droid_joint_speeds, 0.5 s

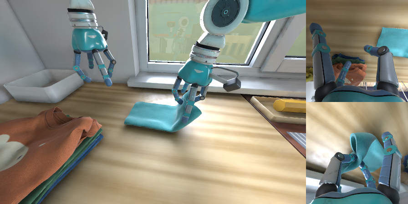R joints 78 42 -83 101 83 -68 -3, 439 -94 75, 2 16 -99, 19 97 16, 4, tips 0 -9 120, 75 0 122, 0 8 119, -76 0 122. L joints 96 46 -99 91 -78 69 8, 496 172 136, -1 1 -100, 61 -79 -2, 48, tips 0 31 123, 91 0 113, 0 -31 123, -95 0 110. Torso joints 400. Base. Head 0 35. Camera 165 0 268, 82 0 -58, 0 -100 0

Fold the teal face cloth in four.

[0.11, -0.16, 0.00, -0.14, 0.07, -0.15, 0.03, 1.00, 0.000, 0.002, -0.001, 0.000, 0.000, 0.000, 0.000, 0.000, 0.000, 0.000, 0.000, 0.000, -0.02, 0.08, 0.00, 0.04, 0.01, -0.05, -0.53, 0.59, 0.000, 0.002, 0.000, 0.000, 0.000, 0.000, 0.000, -0.004, 0.000, 0.000, 0.000, 0.000, -0.003, 0.000, 0.000, 0.000, 0.00, 0.00]
